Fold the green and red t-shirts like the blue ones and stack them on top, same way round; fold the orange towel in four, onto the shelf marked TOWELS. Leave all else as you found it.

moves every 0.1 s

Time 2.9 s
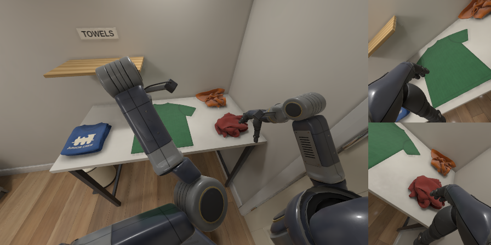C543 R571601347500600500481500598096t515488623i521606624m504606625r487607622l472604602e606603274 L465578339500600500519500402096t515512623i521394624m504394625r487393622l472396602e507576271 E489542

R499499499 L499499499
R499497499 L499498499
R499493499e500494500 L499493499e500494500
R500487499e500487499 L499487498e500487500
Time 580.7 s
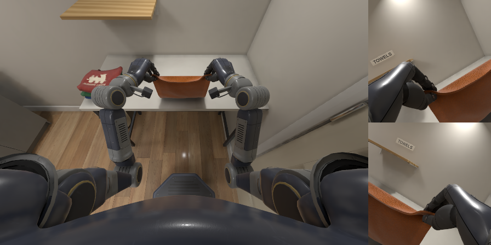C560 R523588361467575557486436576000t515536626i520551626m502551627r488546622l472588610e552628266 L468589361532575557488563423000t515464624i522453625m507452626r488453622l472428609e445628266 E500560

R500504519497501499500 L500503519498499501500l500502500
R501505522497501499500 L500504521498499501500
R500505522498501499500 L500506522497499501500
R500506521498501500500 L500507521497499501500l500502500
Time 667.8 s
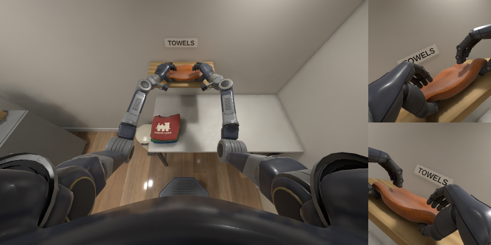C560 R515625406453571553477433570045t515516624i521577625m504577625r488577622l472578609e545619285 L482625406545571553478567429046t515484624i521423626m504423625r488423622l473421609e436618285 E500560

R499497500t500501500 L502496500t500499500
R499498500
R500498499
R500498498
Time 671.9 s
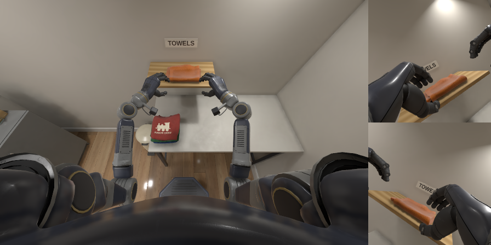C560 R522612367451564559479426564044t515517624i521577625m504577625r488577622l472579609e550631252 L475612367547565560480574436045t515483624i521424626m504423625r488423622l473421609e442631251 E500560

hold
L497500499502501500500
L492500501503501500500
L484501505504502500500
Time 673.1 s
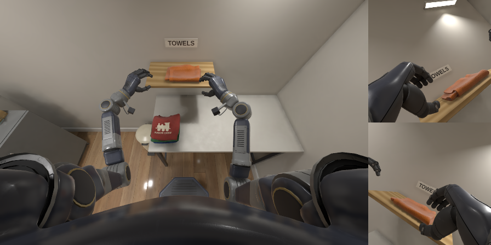C560 R522612367451564559479426564044t515517624i521577625m504577625r488577622l472579609e550631252 L450615380555548568475588459045t515483624i521424626m504423625r488423622l473421609e433627264 E500560

L475507520507502498500
L475507521506501498500
L476508522506501498500
L480508521505501499500
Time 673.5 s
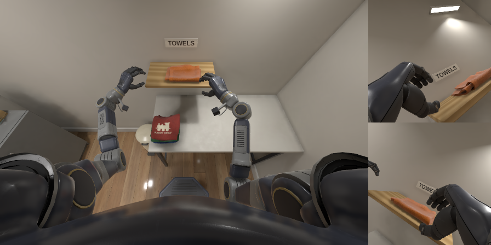C560 R522612367451564559479426564044t515517624i521577625m504577625r488577622l472579609e550631251 L439618390558539571477592468045t515483624i521424626m504423625r488423622l473421609e428621276 E500560

L484507519504501499500
L488505513503501499500
L494503507502500500500
L498501502501500500500
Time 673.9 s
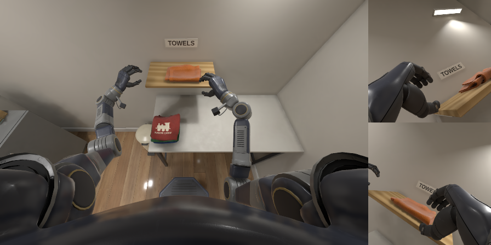C560 R522612367451564559479426564044t515517624i521577625m504577625r488577622l472579609e550631251 L433621396560534573478594473045t515483624i521424626m504423625r488423622l473421609e424614286 E500560

hold
hold
hold
hold
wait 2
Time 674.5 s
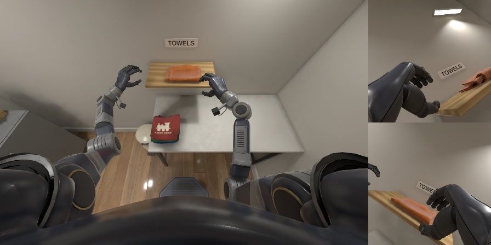C560 R522612367451564559479426564044t515517624i521577625m504577625r488577622l472579609e550631251 L433621397560534572478594474045t515483624i521424626m504423625r488423622l473421609e424614287 E500560

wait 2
R501500499501500500500t500491500i500509500m500509500r500509500l500509500 L503499497t500508500i500491499m500492500r500492500l500491500
R501501500501501500500t500483500i500517500m500517500r500517500l501513499 L506499494499499501500t500517500i500483499m500484500r500484500l500484498
R500504500501502500500t500476500i500524500m500524500r500523500l501517496 L510498490498498501500t500524500i500476500m500476500r500482500l500480495e504514483
R499505501502503501500i500517501r500518500l501512496 L513496486497498501500t500519500i500484501r500482499l500486495
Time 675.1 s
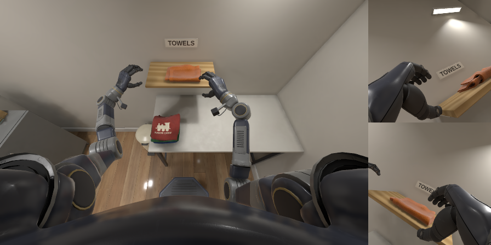C560 R522613367452564560480425563076t515502625i521593625m503592625r487593622l473592608e550631250 L435621395559536573478593472075t515498625i521407626m504408625r488409622l472406607e425617282 E500560

R498506502502503501500l500509496 L517496483497497500500
R498507503502504501500i500502500l499505498 L519496482497497501500i500498500l500497499
R497508504502504500500t500499500l499503499 L521497483496497501500r500498500
R496509505502503500500 L521497485496496501500
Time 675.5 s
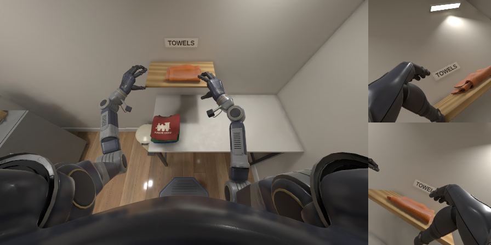C560 R521616370455562565484423562095t515492624i521602625m503602625r487602622l472600605e550631249 L443619388555541573478591466095t515509624i521400626m504398625r488398621l472398604e430624272 E500560

R496509506 L521498486496497501500
R495510506501502500500 L521498487496497500500
R494510506501503500500 L521499488496497500500
R493510506502503501500 L522499490496497501500
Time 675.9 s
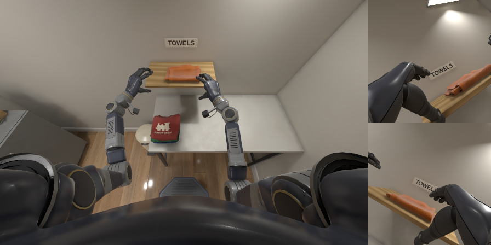C560 R518620373457560567487422561095t515491624i521602625m503602625r487603622l472600605e550631249 L452619383551546573479589459095t515509624i521400626m504398625r488397621l472398604e435628263 E500560

R494509506502502501500 L522499492497496501500
R495509507501502500500 L524500493497496500500
R496509507501502500500 L526501493496496499500
R497508508502502500500 L529502494496496499500
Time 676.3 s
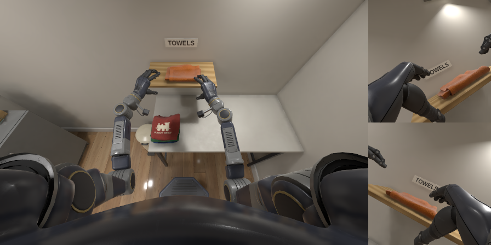C560 R516624376459559570489421560095t515491624i521602625m503602625r487603622l472600605e550631250 L460620381547550573481586453095t515509624i521400626m504398625r488397621l472398604e439630257 E500560

R498507509501502500500 L530504494497496499500
R499505509 L530505495497496499500
R500504510 L529506495496496499500
R501504512 L526507496496496499500
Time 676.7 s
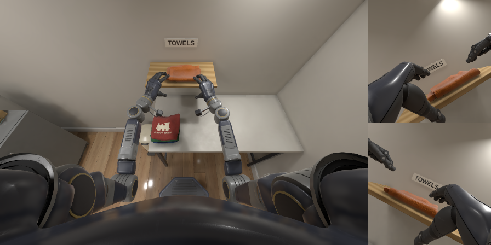C560 R515627381460558571490420560095t515491624i521602625m503602625r487603622l472600605e549631254 L474622379542554573486583447095t515509624i521400626m504398625r488397621l472398604e442631253 E500560

R501504512 L522507496496497499500
R500503512 L517507497496497500500
R500503512 L511506499497497500500
R500503512 L505506502498497499500
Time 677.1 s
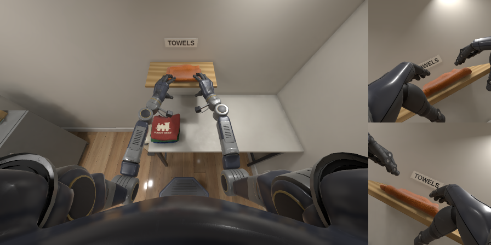C560 R515629386460558571490420560095t515491624i521602625m503602625r487603622l472600605e548630260 L481625378540557572489581442095t515509624i521400626m504398625r488397621l472398604e443631252 E500560

R500504511 L502507510
R500505510 L500507519
R500507510 L499508525
R500509509 L500509526
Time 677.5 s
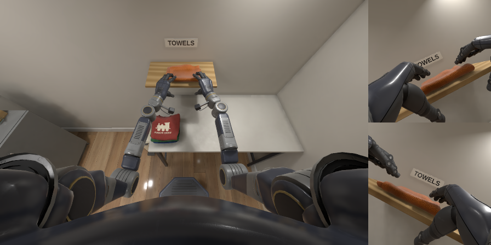C560 R515632392460558571490420560095t515491624i521602625m503602625r487603622l472600605e546629264 L482629386539558572491580440095t515509624i521400626m504398625r488397621l472398604e442630259 E500560

R500509507 L500511522
R500510504 L500513517
R500510501 L500514510
R500509500 L500514504
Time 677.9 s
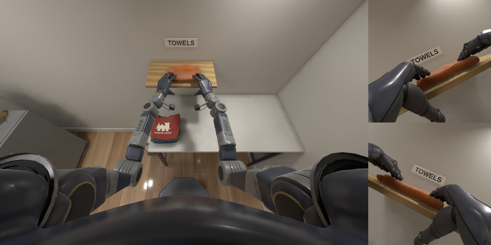C560 R515637394460558571490420560095t515491624i521602625m503602625r487603622l472600605e545628266 L482635394539558572491580440095t515509624i521400626m504398625r488397621l472398604e445628266 E500560

R500507499 L500511501
R500505499 L500507500
Rm501500500r500499500 L500504499i500497499
hold
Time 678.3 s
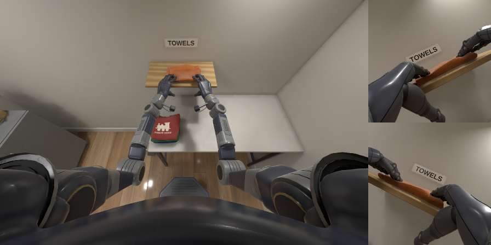C560 R515638395460557571490420559096t515491624i521603625m504603625r488604622l472600605e544628268 L482638395539557572491580441096t515509624i521399626m504397625r488397621l472398604e447628267 E500560

L500502500
Li500498499
Ri500498501m500499501r500498500 Lm500501501
R500502499 L500501499
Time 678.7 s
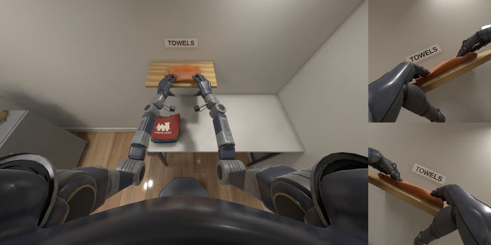C560 R515638395460557571490420559096t515491624i521603625m504603625r488604621l472600605e544628268 L482639395539557572491580441096t515509624i521399626m504397625r488396621l472398604e447628267 E500560

R500502498 L500501498i500497499r499501501
R500502496 L500501497m500502500
R500502494m500498500r500497501 L500501495r499502501
R501502493i500498501 L500501492i500497498
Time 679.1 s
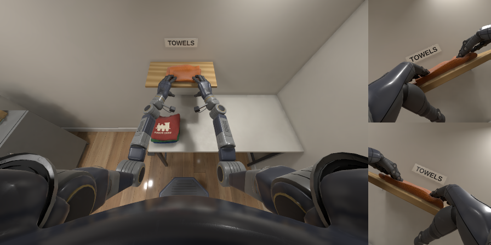C560 R515638393460557571490420559096t515491624i521603625m504604625r488604621l472600605e544628266 L482639393539557572491580441096t515509624i521398625m504397625r487396622l472398604e447628266 E500560

R501501491 L500501490
R500501490 L500501490
R500502490m500497500r500496501 L500501490i501497498m501503500r500503500
R500502490500500500500 L500501490i501496498
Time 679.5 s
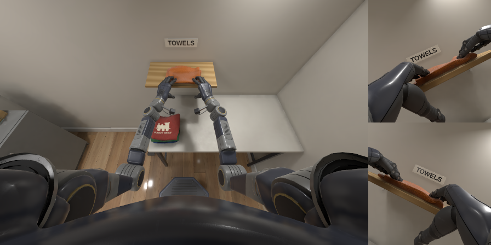C560 R515638390460557571490420559095t515491624i521601626m504603625r488603621l472600604e545629263 L482639390539557572491580441096t515509624i521398625m504397625r487397622l472398604e447629263 E500560

R500502490 L500501490i501495497
R500501490i500501500 L500501491i501495497
R500501490r499496501 L500501490i500494497
R500502490i500501499 L500501490i500494497m500503501
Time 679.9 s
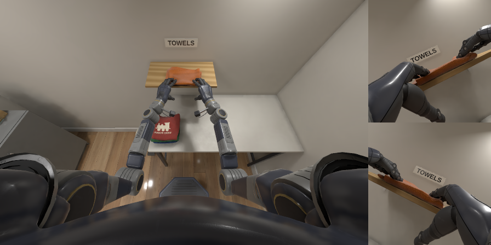C560 R515638387460557572490420559095t515491624i521602625m504602625r487603622l472600604e546630259 L482639386539557572491580441096t515509624i521396625m504397625r487397621l472398604e446630259 E500560

R500502490 L500501490i500494497r500503501
R500502490 L500501490i500498499
R500502490 L500501490i500502500
R500501491 L500501491i500502501
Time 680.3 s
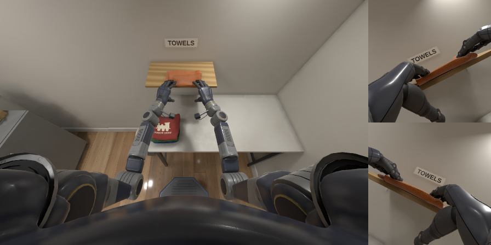C560 R515638383460557572490420559096t515491624i521602625m504602625r487603622l472600604e547630256 L482639383539557572491580441096t515509624i521398625m504398626r487397622l472398604e446630256 E500560

R500501492r500496500 L501501492
R500502493 L501501493i500499500
R500502495i499500501r501497500 L501501494
R500501497 Lm499503500
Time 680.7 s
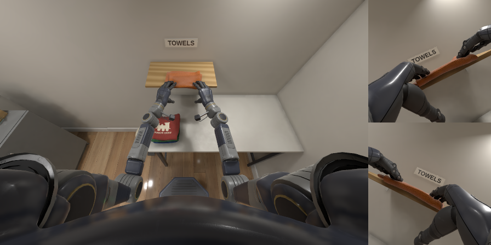C560 R515638381460557572490420559096t515491624i521603625m504602625r487602621l472600604e547631254 L482639381539557572491580441096t515509624i521397625m504398626r487397622l472398604e446631254 E500560

R500501498i500500501m500498501
Li500501500r501502500
Rr500498501 Lm500502500
hold
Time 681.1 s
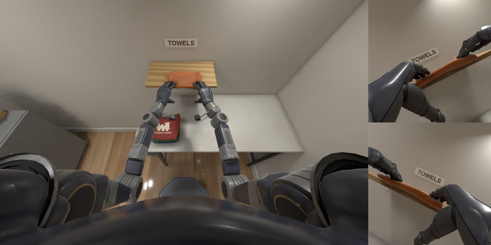C560 R515638381460557572490420559095t515491624i521601626m504602626r488603622l472601604e548631254 L482639381539557572491580441096t515509624i521398625m504398625r488398621l472398604e446631253 E500560

hold
L500501499m500501500
R500502501 L500501501r500501501
R500502503i500502499m500499500 L500501503
R500501505r499498501 L500501504
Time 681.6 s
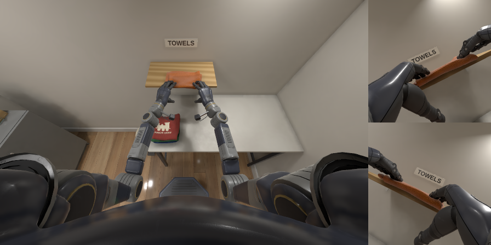C560 R515638382460557572490419558094t515491624i521600626m504602626r488602622l472601604e547631255 L482639382539557572491580441096t515509624i521398625m504398625r488398622l472398604e446631255 E500560

R500501507 L500501506r499501500
R500502508i500504499 L500501508
R500502508i500505498r500499500 L500501509
R501502508 L501501508m499500500
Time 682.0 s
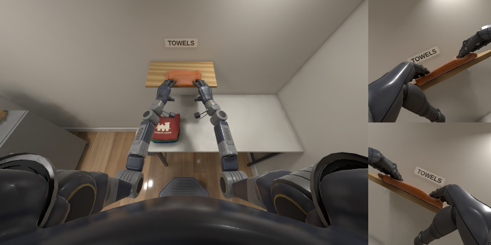C560 R515638385460557572490419558095t515491624i521602625m504602625r488602622l472601604e546630257 L482639385539557572491580441096t515509624i521398625m504398625r488397622l472398604e446630257 E500560

R501502508m500499500 L501501507
R501502507 L500501507
R501501507i501504498r499499500 L500501507e497498509
R501501508i501504498 L500501508i500501501
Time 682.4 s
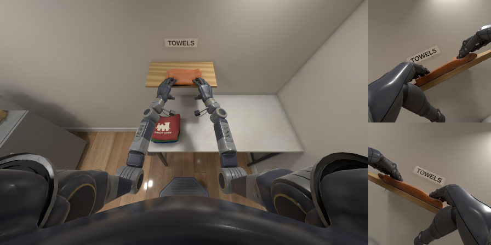C560 R515638389460557572490419558095t515491624i521601626m504602625r488603622l472601604e546630261 L482639389539557572491580441096t515509624i521398625m504398625r487397622l472398604e446630261 E500560

R500502508i501505497 L500501508m500501501
R500502508i500506497 L500501508
R500501508i500507497m499500500 L500500508
R501501508i500507497 L500501507
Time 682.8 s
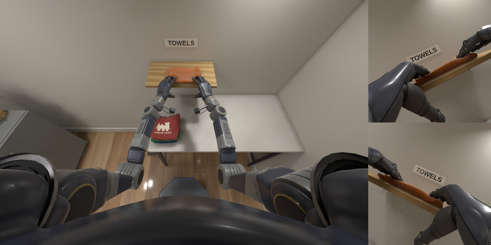C560 R515638392460557572490420559096t515491624i521604625m504603625r487603621l472601604e545629264 L482639392539557572491580441096t515509624i521398625m504397626r487397622l472398604e446629264 E500560

R501501508i500507497 L500501507
R500501507i500504498m500499500 L500500507i499501500
R500501506i500499500 L500500507
R500501506i500497501 L500501506
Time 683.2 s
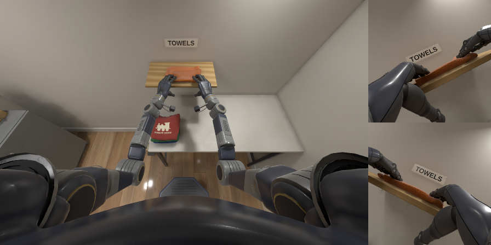C560 R515638395460557572490420559096t515491624i521602625m504603625r487603621l472601604e544628267 L482639395539557572491580441096t515509624i521398625m504398626r487397622l472398604e447628267 E500560

R500501504r500498501 L500501504r500501500
R500501502 L500501502i500501500
R501501501 Lm501501500
Li500502501
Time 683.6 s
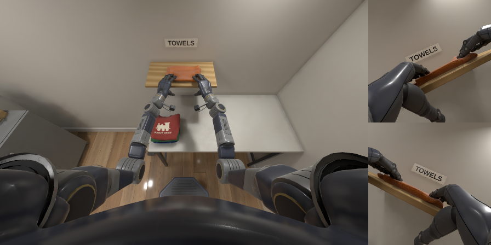C560 R515638396460557572490420559095t515491624i521601626m504602625r487603622l472601604e544627269 L482639396539557572491580441096t515509624i521398625m504398626r488397621l472398604e447627269 E500560

R500501500i500502499 Li500503501
Rm500499500 Li500504501m500501500
Li500504501
L501500500
R500498500i500504498r500499500 L501498499i500503501m500501500
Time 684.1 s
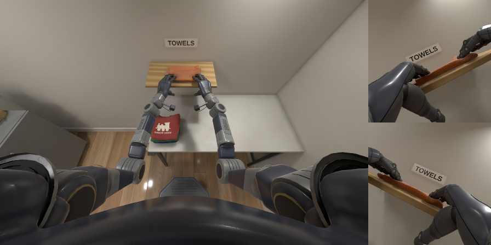C560 R515638396460557572490420559094t515491624i521600626m504602625r487603622l472601604e543627269 L482638396539557572491580441095t515509624i521400626m504398625r488397621l472398604e447627269 E500560

R500495499 L500495499r499501501
R500490498i500504498m501500501 L500490498
R501485495i500504498 L500484495
R501483487i500503499 L500482487i500499500
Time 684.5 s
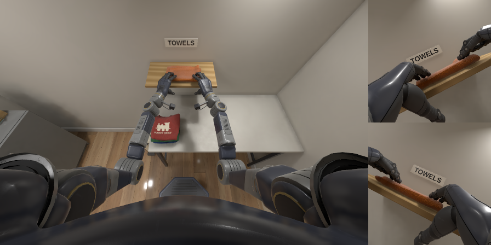C560 R516635395460558571490420559094t515491624i521600626m505602626r487602622l472601604e545628267 L482635395539558572491580440093t515509624i521402627m504398625r487398622l472398604e445628267 E500560

R500483479i500502499m499500500r500501500 L500483479i500496499m500499500r500499499
R500485476 L500486475i500496499e485503484
R499488475 L501489475i500497499e488503483
R500491476 L500491476500500500500r501500500
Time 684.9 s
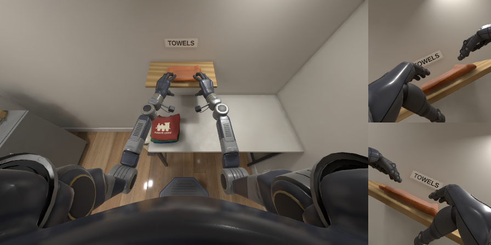C560 R516629386460558571490420559093t515491624i521598627m504602626r487603622l472601604e548630259 L482629386538558572491580441096t515509624i521399626m504398625r487397621l472398604e439629260 E500560

R500493476 L501492476
R501493475 L500492475
R502492475 L498492475
R503492475 L496492475
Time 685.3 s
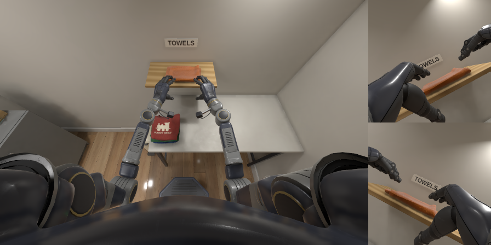C560 R516626377460558571490420559093t515491624i521598627m504602626r487603622l472601604e550631249 L482626377538558572491580441095t515509624i521400626m504398625r488397622l472398604e442631249 E500560

R505492475 L494492475
R508492475 L493492475
R510492476 L491492476
R512493479 L488493478
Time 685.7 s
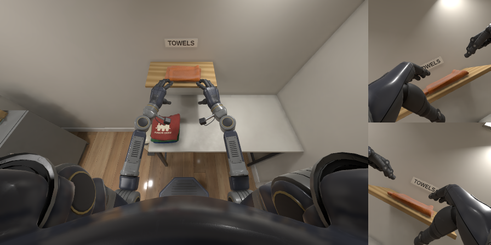C560 R519622365460558571490420559093t515491624i521598627m504602626r487603622l472601604e552631239 L479622365538558572491580441095t515509624i521400626m504398625r488397622l472398604e446631239 E500560

R514494482 L486494481
R516496486 L484496487
R517498491 L484498492
R511499496 L489499496
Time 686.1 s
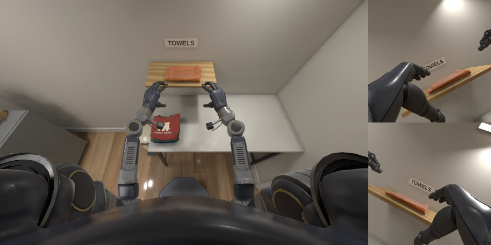C560 R526621360460558571490420559093t515491624i521598627m504602626r487603622l472601604e553630234 L472621360538558572491580441095t515509624i521400626m504398625r488397622l472398604e450630233 E500560

hold
hold
hold
hold
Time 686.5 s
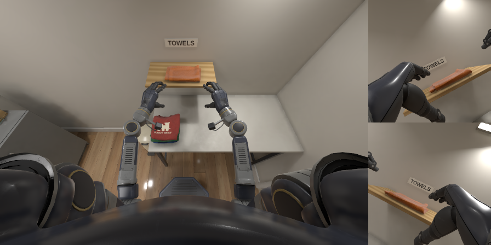C560 R527621360460558571490420559093t515491624i521598627m504602626r487603622l472601604e553630234 L471621359538558572491580440095t515509624i521400626m504398625r488397622l472398604e450630233 E500560

hold
hold
L500499499
hold
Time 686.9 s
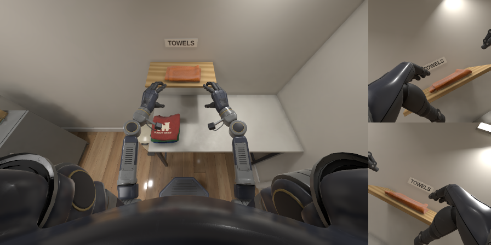C560 R527621360460558571490420559093t515491624i521598627m504602626r487603622l472601604e553630234 L471621359539558572491580440095t515509624i521400626m504398625r488397622l472398604e450630233 E500560

hold
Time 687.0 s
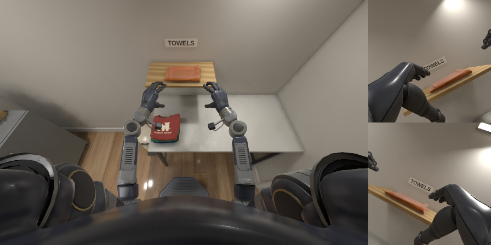C560 R527621360460558571490420559093t515491624i521598627m504602626r487603622l472601604e553630234 L471621359539558572491580440095t515509624i521400626m504398625r488397622l472398604e450630233 E500560

R500499499
done
